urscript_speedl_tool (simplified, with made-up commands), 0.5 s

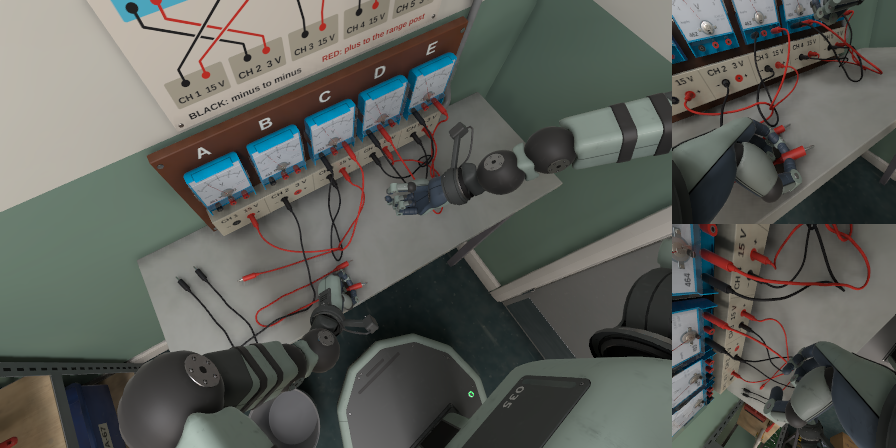R 87 589 295, -100 5 -4, 4 100 5, 11, tips 14 23 90, 14 57 91, 5 36 62, -8 34 55. L 30 760 158, 53 81 24, 40 0 -91, 1, tips 15 -28 90, 16 -47 91, 5 -37 55, -9 -34 50. Base. Camera 762, -1 93 38, 100 1 0

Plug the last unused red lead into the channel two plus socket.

right: speedl(in_tool([0.000, 0.000, 0.000, 0.00, 0.00, 0.00]), a=5)
right: rq_move(219)
right: set_thumb([0.000, 0.000, 0.000])
right: set_index([0.000, 0.000, 0.000])
right: set_middle([0.000, 0.000, 0.000])
right: set_ring([0.000, 0.000, 0.000])
left: speedl(in_tool([0.044, -0.073, -0.140, -0.01, 0.42, -0.63]), a=5)
left: rq_move(254)
left: set_thumb([-0.002, 0.010, 0.005])
left: set_index([-0.002, -0.008, 0.006])
left: set_middle([0.000, -0.002, -0.003])
left: set_ring([0.000, -0.003, -0.004])
set_base([0.000, 0.000, 0.000])
